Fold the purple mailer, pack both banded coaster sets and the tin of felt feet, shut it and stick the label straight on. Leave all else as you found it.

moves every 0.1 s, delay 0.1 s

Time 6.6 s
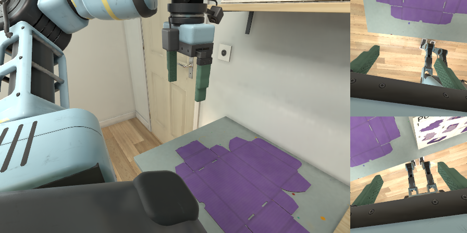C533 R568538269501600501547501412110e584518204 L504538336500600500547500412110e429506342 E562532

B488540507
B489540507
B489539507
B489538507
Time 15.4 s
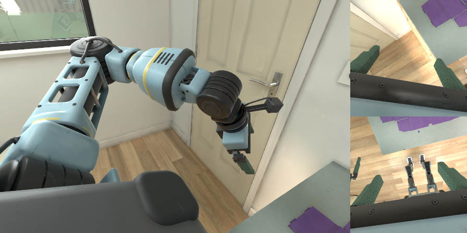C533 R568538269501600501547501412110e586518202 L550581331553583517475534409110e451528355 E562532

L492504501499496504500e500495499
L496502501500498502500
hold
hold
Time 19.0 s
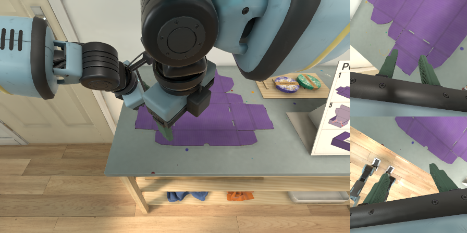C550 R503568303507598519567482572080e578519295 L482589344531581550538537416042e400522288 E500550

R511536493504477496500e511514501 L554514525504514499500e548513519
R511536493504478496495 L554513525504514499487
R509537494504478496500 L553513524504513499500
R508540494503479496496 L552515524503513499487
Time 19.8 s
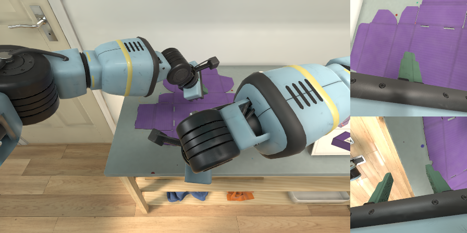C550 R511604297501594534505466594066e584535296 L531604365553575539503545411000e441544299 E500550

R491532499500498500500e488518503 L504539504
R496512500 L499517502
hold
hold
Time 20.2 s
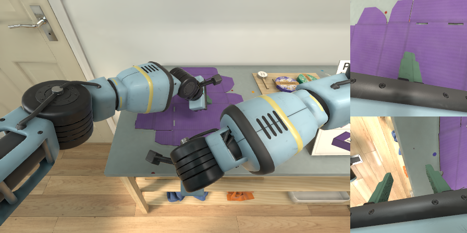C550 R508617296500594534500466594066e580542297 L536618367555574538500546411000e450556296 E500550

R499497498 L499509500496500500500
R497495498 L498517499492500500500
R497496499 L498518498492500500500
L498514498494500500500
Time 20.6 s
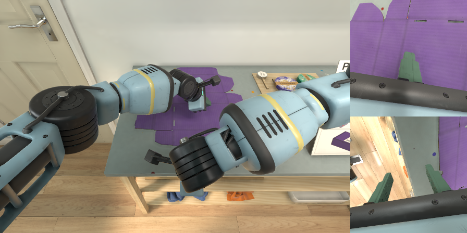C550 R508616296500594534500466594066e579542298 L535620367555576536500543410000e452559296 E500550

R500500499 L499512498496500500500
L499510497
L492507490497500500500
L483507481494500501500e468493508
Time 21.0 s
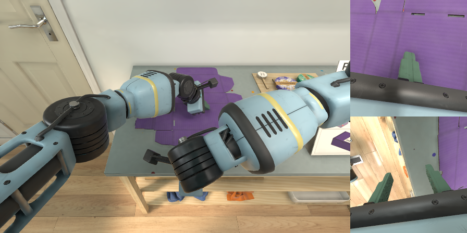C550 R507615296500594534501466594066e579542298 L534626367555578530500536407000e455563294 E500550

L475507474492500501500e460490508
L471507469490500501500e458492505
L470507468489501502500e460493502
L471507468490501502500
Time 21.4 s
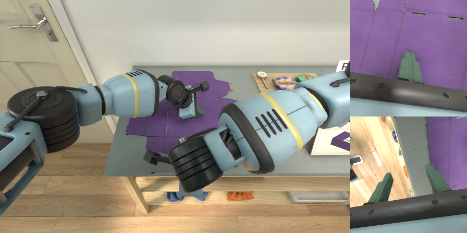C550 R507615296500594534501466594066e579542298 L526626357556580522501527404000e439559297 E500550

L471507467490501502500
L470507467489500502500
L470507467489500502500
L471507468490501502500e470496494
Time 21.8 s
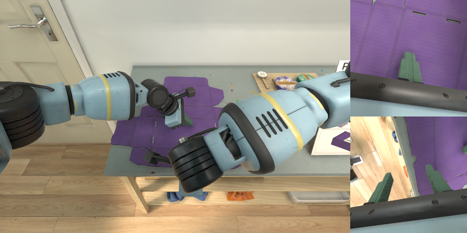C550 R507615296500594534501466594066e579542298 L514626345556582511500513401000e423556297 E500550

L474506471491501501500e474496494
L479506476492500501500
L488506486
L495506494497501502500
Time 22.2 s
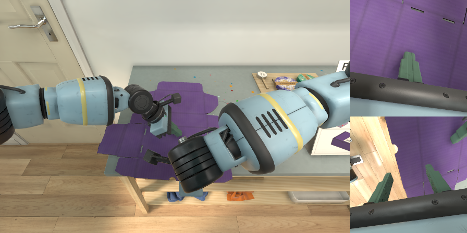C550 R507615296500594534501466594066e579542298 L505626335556583502500503400000e412555294 E500550

hold
hold
hold
R493513499504504500500 L498508498
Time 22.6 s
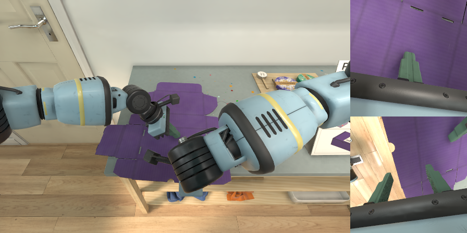C550 R507615296500594534501466594066e579542298 L503626333555583500500500400000e411555294 E500550

R487527498507507500500 L498510498
R491530502507505499500
R498525509506502499500
R501514514
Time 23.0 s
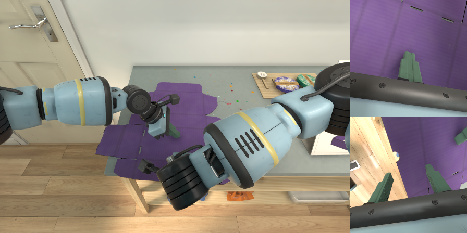C550 R504624296503591541506459591066e571549299 L504626333556583500499500400000e411555294 E500550

R501503516
R501493512
R500486507499500501500
R501482509497500501500e507485500
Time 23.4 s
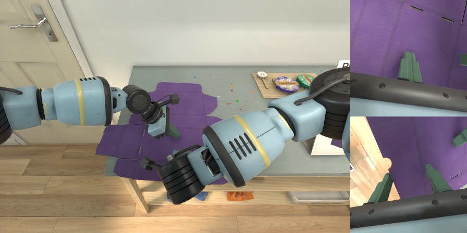C550 R504627301504590543507456590067e572550299 L503626333556583500499500400000e411555294 E500550

R501481512493500501500e510482500
R501482515489500501500
R501484518486501501500
R502485521486501501500
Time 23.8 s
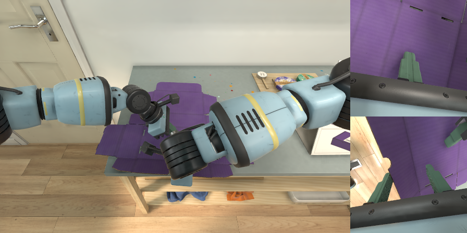C550 R505619304503594533507467594067e576544299 L503626333556583500500500400000e411555294 E500550

R502487522488500501483
R501491521492500501500
R501494520498500501477
R501498518508500500500
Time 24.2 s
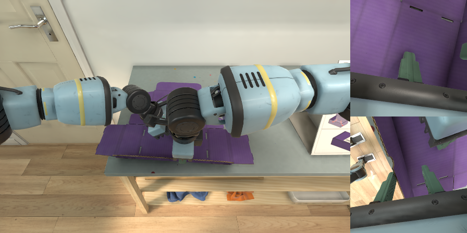C550 R505614311501599514507486599050e579542298 L503626333556583500500500400000e411555294 E500550

R502502518517501499493
R502506517520501498500
R502509517518500498500e493499501
R501510515511500499500e494501501
